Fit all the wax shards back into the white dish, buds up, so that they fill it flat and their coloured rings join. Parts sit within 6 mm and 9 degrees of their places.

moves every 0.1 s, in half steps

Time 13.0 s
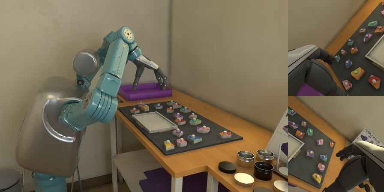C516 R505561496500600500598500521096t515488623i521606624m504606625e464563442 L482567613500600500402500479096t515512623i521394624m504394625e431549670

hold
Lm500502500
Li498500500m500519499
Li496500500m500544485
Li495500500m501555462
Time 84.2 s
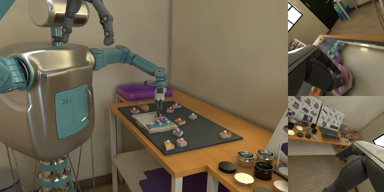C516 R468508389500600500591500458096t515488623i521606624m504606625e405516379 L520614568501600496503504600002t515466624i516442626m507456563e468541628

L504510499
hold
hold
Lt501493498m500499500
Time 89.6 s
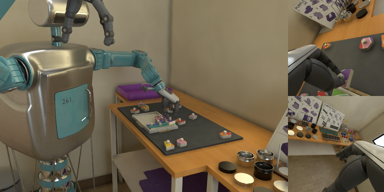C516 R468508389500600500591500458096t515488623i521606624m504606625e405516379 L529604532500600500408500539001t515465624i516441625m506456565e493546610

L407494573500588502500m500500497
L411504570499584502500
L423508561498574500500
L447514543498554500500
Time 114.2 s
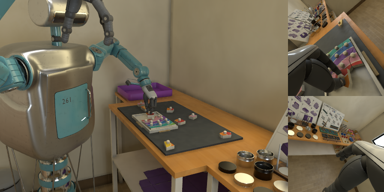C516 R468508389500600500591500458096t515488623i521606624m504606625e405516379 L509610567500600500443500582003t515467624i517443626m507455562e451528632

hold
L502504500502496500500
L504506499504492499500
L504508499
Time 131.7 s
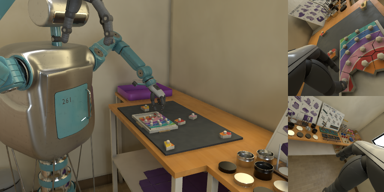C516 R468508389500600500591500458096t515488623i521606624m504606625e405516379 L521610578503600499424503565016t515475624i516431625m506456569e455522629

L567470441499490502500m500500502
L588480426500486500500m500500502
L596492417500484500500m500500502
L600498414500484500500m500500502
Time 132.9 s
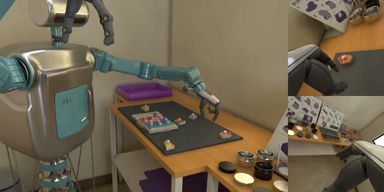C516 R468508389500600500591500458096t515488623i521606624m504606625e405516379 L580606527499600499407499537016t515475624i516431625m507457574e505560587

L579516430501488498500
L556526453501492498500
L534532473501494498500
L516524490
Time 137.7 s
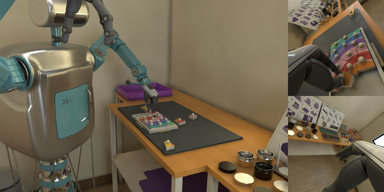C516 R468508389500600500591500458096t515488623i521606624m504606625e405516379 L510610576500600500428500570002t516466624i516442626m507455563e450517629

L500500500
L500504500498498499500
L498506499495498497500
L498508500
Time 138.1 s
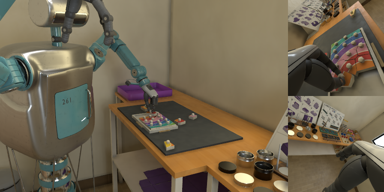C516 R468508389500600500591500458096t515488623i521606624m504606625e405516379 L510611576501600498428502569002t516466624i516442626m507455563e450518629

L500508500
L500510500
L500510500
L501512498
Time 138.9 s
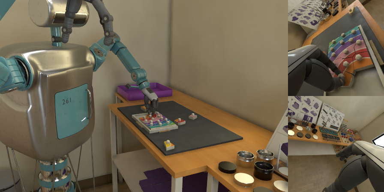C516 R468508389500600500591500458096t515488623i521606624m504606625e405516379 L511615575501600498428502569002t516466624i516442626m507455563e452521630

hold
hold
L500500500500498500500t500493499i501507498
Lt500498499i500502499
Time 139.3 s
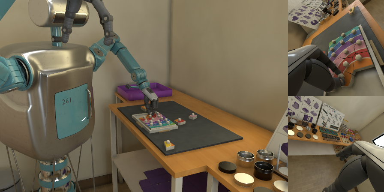C516 R468508389500600500591500458096t515488623i521606624m504606625e405516379 L511615575501600498427502569003t515466625i516442626m507455563e452522630

L500500500500498500500t500501500i500499500
Li500499500
Lt500502500i500498500
L500498500t500502500i499498500
L500492500t500506500i499493500m500500502
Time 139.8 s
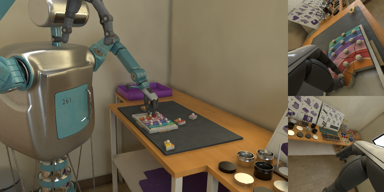C516 R468508389500600500591500458096t515488623i521606624m504606625e405516379 L511615575501600498427502568006t515469624i516440626m507455563e451522630

L501486498t500508500i499491500
L508478490500498500500t500505500m500501507
L516470475500496500500m500501504
L534468446500490502500m500502505
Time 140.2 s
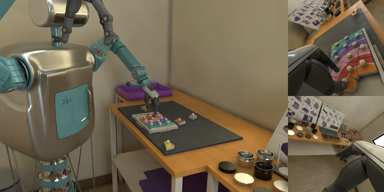C516 R468508389500600500591500458096t515488623i521606624m504606625e405516379 L512610573501600498426502567016t515475624i515431626m507456568e451522630

L549470417500482502500m499501504
L557480394500476500500
L558490380502472500500m500500502
L550498372502470500500m500499502
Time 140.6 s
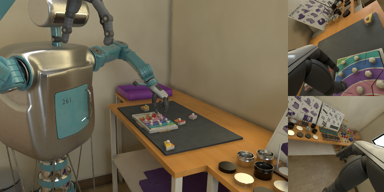C516 R468508389500600500591500458096t515488623i521606624m504606625e405516379 L523606552500600499417501555016t515475624i515430626m506458572e469537627

L539500370500470500500
L526500367500470500500e624574398
L515500366500470500500m500499501
L504500363502470500500
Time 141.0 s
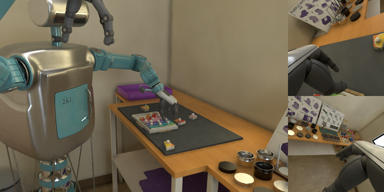C516 R468508389500600500591500458096t515488623i521606624m504606625e405516379 L530606525500600499407500536017t515475624i515431626m506457573e495553607

L494504363502472500500
L486508373500474500500
L480514390500478500500
L481526420500484500500e518526402
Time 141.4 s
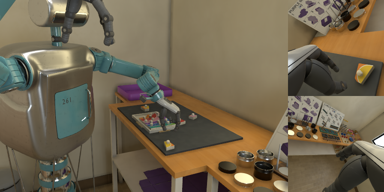C516 R468508389500600500591500458096t515488623i521606624m504606625e405516379 L527608498500600500401500517017t515475624i515431626m506456574e508564576

L488532454500492500500
L495522481500496500500
hold
hold
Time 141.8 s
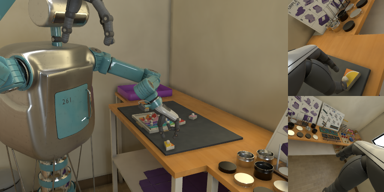C516 R468508389500600500591500458096t515488623i521606624m504606625e405516379 L526612492500600500401500512017t515475624i515431626m506456574e509566569

hold
L498514500500502500500t500494500i501508500
L498526500
L498524500500502500500t500495500i501508500
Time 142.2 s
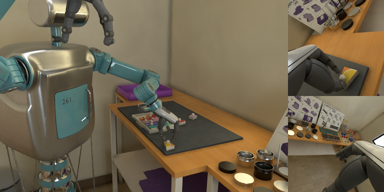C516 R468508389500600500591500458096t515488623i521606624m504606625e405516379 L526615492500600500401500513009t515470625i516437626m506456574e508568569

L500514500t500495500i501508500
L500508500t500495500i501507500
Lt500495500i501508499
Lt500498499i500505498
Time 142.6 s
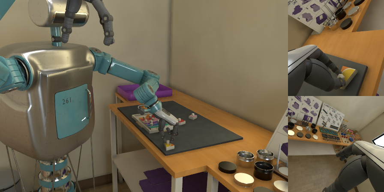C516 R468508389500600500591500458096t515488623i521606624m504606625e405516379 L526616492500600500401500514003t515468625i516443627m506456574e508569569

Lt501494498i501508497m500500498
Lt501491497i501510496m500500497
Li502509497m500500497
Lm500500497
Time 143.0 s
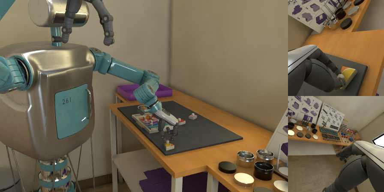C516 R468508389500600500591500458096t515488623i521606624m504606625e405516379 L526617492500600500401500514002t515467624i516444626m506456571e508569569

L500498500m500500497
L500494500
L500486500m500500497
L500476500
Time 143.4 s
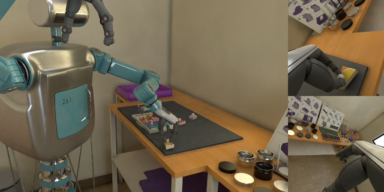C516 R468508389500600500591500458096t515488623i521606624m504606625e405516379 L526615492500600500401500514002t515467624i517444626m506456568e508568569

L500466502m500500497
L502462514500504500500
L504460532502510500500m500500497
L505462569500522500500
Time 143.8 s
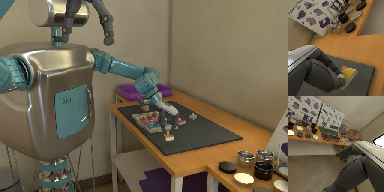C516 R468508389500600500591500458096t515488623i521606624m504606625e405516379 L526607497500600500402500519003t515467624i517444626m506456564e509565573

L503470600500534502500e470452634
L497482623500544502500m500499499
L490492629500550500500
L483500626500550500500
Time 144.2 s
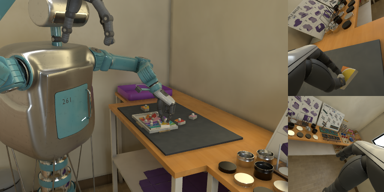C516 R468508389500600500591500458096t515488623i521606624m504606625e405516379 L525604522500600501413500550003t515467624i517444626m506455563e497554603

L475500620500550502500
L468500609500552502500
L464498602500552500500
L460500595500550500500
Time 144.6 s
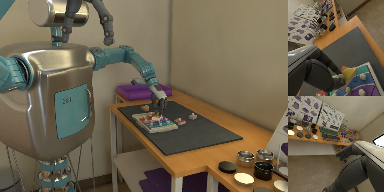C516 R468508389500600500591500458096t515488623i521606624m504606625e405516379 L519604542500600501434499575003t515467624i517444626m506455563e474540625

L458500587500550500500
L458500577500552502500e426462525
L458500569500552502500
L458500560500552500500
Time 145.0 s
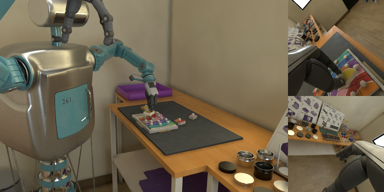C516 R468508389500600500591500458096t515488623i521606624m504606625e405516379 L509603561500600501468499595003t515467624i517444626m506455563e457531631

L458500554500552500500
L460498545499552502500
L466500538499552502500
L476504527500548500500
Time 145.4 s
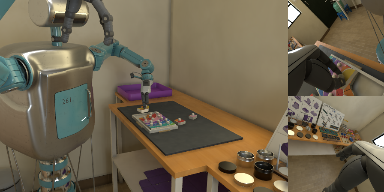C516 R468508389500600500591500458096t515488623i521606624m504606625e405516379 L501603570500600500504500600003t515467624i517444626m506455563e451530632

L482510519502542500500
L490516509502530501500
L497520503500518502500
L500524502
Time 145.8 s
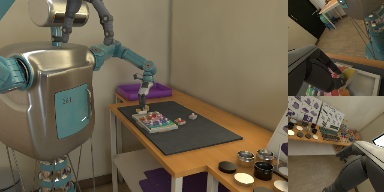C516 R468508389500600500591500458096t515488623i521606624m504606625e405516379 L499607571500600500523500597003t515467624i517444626m506455563e454532631

L500526502t502491497
L498516500
L500506500
hold
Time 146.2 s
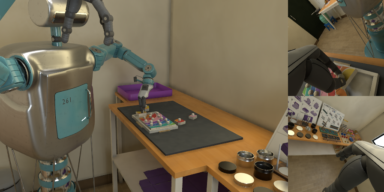C516 R468508389500600500591500458096t515488623i521606624m504606625e405516379 L499610572500600500523500597003t516467624i517444626m506455563e456533631

hold
hold
L500500498500504500500
L497500497500510498500
L498502499498510499500
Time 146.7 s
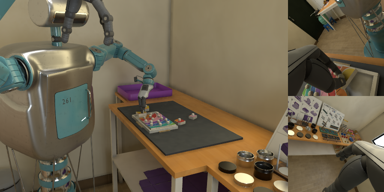C516 R468508389500600500591500458096t515488623i521606624m504606625e405516379 L499610571500600500526500596003t516467624i517444626m506455563e456533631

L500504498498506500500
L500506500498502500500
L500508500
L500508500
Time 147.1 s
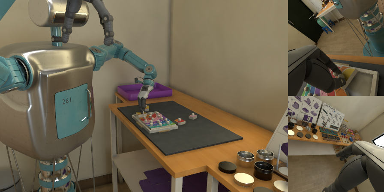C516 R468508389500600500591500458096t515488623i521606624m504606625e405516379 L499611571500600499529501596003t516467624i517444626m506455563e457533631

L500508500
L502510500
L502512500
L500512500
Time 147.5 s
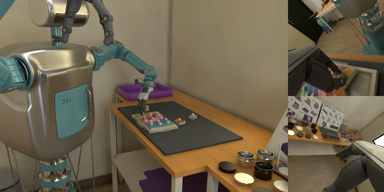C516 R468508389500600500591500458096t515488623i521606624m504606625e405516379 L499613571500600499529501596003t516467624i517444626m506455563e458534631

L500512500
L500510498
hold
hold
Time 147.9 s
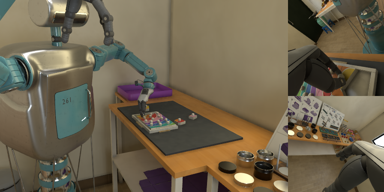C516 R468508389500600500591500458096t515488623i521606624m504606625e405516379 L499615571500600499529501596003t516467624i517444626m506455563e459534631

hold
Lt500495499i500505499
L502500500500498500500t500499500i500501500
Lt500501500i500499500
L500498500t500502500
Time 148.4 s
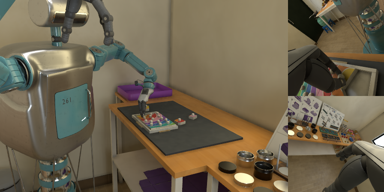C516 R468508389500600500591500458096t515488623i521606624m504606625e405516379 L499615571500600499528501596005t516468624i516442626m506455563e459534631

Lt500502500i500498500
L500496500t500503500i500497500
L500492502t500507500i499490499m500500502
L500486500i499490499m500502507
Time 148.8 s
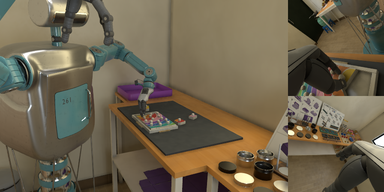C516 R468508389500600500591500458096t515488623i521606624m504606625e405516379 L499614571500600499528501596011t516472624i516438626m506455563e459534631

L500478500500496500500t500503500m500501504
L502470500500490500500i499497500m500502505
L506466500500476500500t499500500m500501504
L513468501500460502500m500501504
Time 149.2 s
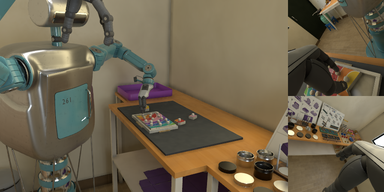C516 R468508389500600500591500458096t515488623i521606624m504606625e405516379 L500609571500600499523501597016t516475624i515431625m507457569e455532631

L525480502500450502500
L536494503500444500500m500499502e480494503
L547500506500440500500
L555500506500440500500
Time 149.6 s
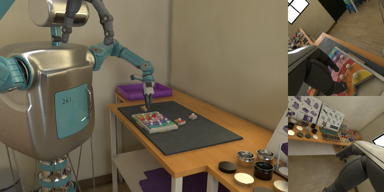C516 R468508389500600500591500458096t515488623i521606624m504606625e405516379 L507606572500600499480501598017t515476624i515431625m507457573e451530632

L567500505500442500500m500499501
L576500505500442500500
L583500508500440500500
L589500510500440500500
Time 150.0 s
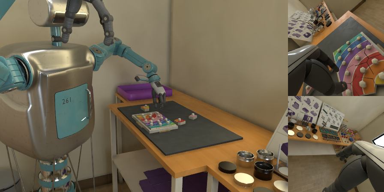C516 R468508389500600500591500458096t515488623i521606624m504606625e405516379 L520606573500600499446500584017t515476624i515431625m507456574e456529631

L600500509500440500500
L608500509502440500500
L617500511502440500500
L621500512501440498500
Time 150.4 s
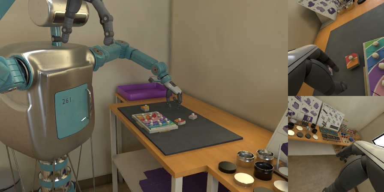C516 R468508389500600500591500458096t515488623i521606624m504606625e405516379 L544606575499600500413499550017t515476624i515431625m507456574e468535627

L619506513501444498500
L608514511501452498500
L579526509502466500500
L547532505502478500500
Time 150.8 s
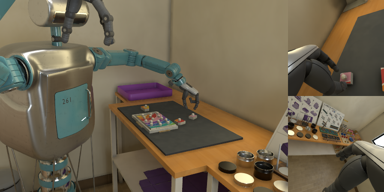C516 R469508389500600500591500458096t515488623i521606624m504606625e405516379 L566609577500600499402500518017t515476624i515431625m507456574e481546620

L519522503
hold
L500502502
hold
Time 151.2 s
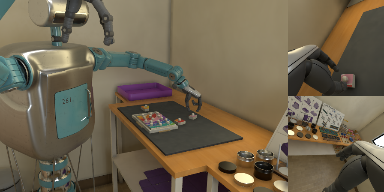C516 R468508389500600500591500458096t515488623i521606624m504606625e405516379 L568612578500600500401500514017t515476624i515431625m507456574e483548618

hold
L500514500t500495500i500505500
L500526500
L498526500t500495500i500506500
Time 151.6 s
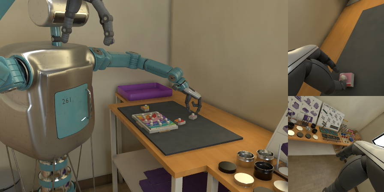C516 R468508389500600500591500458096t515488623i521606624m504606625e405516379 L568614578500600500401500514012t515472624i515434626m507456574e484549618

L500516500t500495500i500506500
L500508500t500496500i500506500
Lt500496500i501506500
Lt500496500i501506500
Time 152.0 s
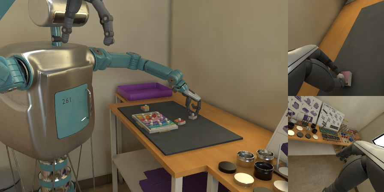C516 R468508389500600500591500458096t515488623i521606624m504606625e405516379 L568617578500600500401500514004t515468624i516441626m507456574e484549618

Lt500499500i500502500
Lt501496499i501505498m500500499
Lt501492497i502509496m500500497
hold
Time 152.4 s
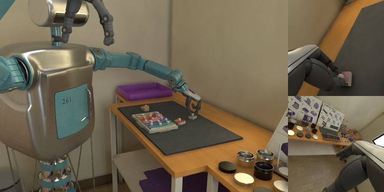C516 R468508389500600500591500458096t515488623i521606624m504606625e405516379 L568617578500600500401500514003t515467625i516443625m507456573e484549618

L500498500t500491498i501508498m500500497
L500494500m500500497
L500486500t501491498m500500497
L500476500i501509497m500500497
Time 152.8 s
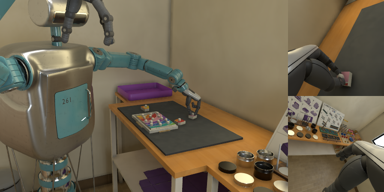C516 R468508389500600500591500458096t515488623i521606624m504606625e405516379 L568616578500600500401500514002t515466625i516442626m507456569e484549618

L498466500500498500500
L490462501500492500500m500500497
L474460505500484500500
L446462514500466500500m500500497
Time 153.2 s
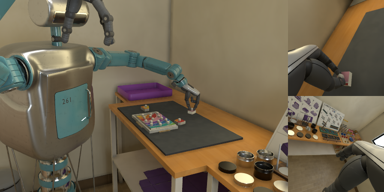C516 R468508389500600500591500458096t515488623i521606624m504606625e405516379 L566608578500600500400500508002t515466625i516443626m507456566e481546620

L417468521500446502500
L395482525500432502500
L383494526500424500500m500499498
L377502529500420500500
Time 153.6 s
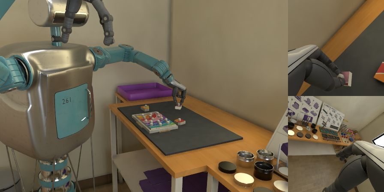C516 R468508389500600500591500458096t515488623i521606624m504606625e405516379 L546603583500600500407500463002t515466625i516443626m507455564e472538626

L377502529500420502500e474486513
L387504527500426502500e482496509
L401510524500436502500
L430516518500454502500
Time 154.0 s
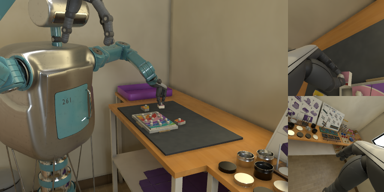C516 R468508389500600500591500458096t515488623i521606624m504606625e405516379 L522604588501600500438501422003t515466625i516443626m507455562e468535628

L457522509501474504500
L480528503501488504500
L494528501
L500518500
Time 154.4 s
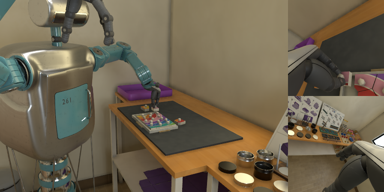C516 R468508389500600500591500458096t515488623i521606624m504606625e405516379 L517609590500600500448500415003t515466625i516443626m507455562e469536627

hold
hold
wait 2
L502504500
L502506500
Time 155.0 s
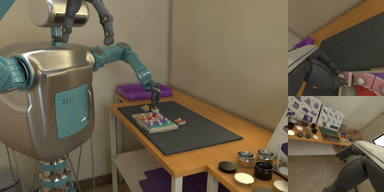C516 R468508389500600500591500458096t515488623i521606624m504606625e405516379 L517610590500600500448500415003t515466625i516443626m507455562e469537627

L500508500
L500508500500500498500
L500508498
L500510498
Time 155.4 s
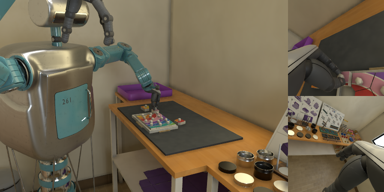C516 R468508389500600500591500458096t515488623i521606624m504606625e405516379 L517612590500600500448500415003t515466625i516443626m507455562e470537627

L500510498
L500512500
L502512500
L502510500
